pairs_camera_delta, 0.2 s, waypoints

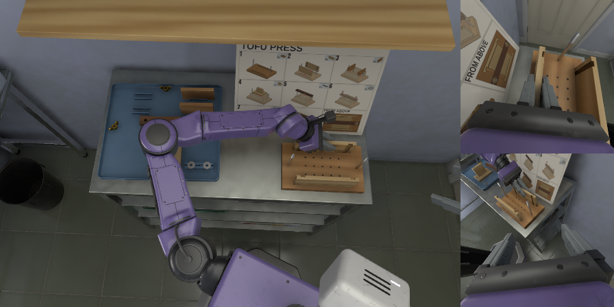R 544 78 863, -55 -27 79, 69 -68 25, 94. L 301 -28 1050, 73 27 62, -6 94 -34, 15. Base. Camera 1048, -1 -35 -94

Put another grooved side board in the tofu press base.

R: position x=+0 y=+0 z=+0 | L: position x=+0 y=+0 z=+1 grip=+19 | base forward=+0 left=+0 turn_left=+0.0
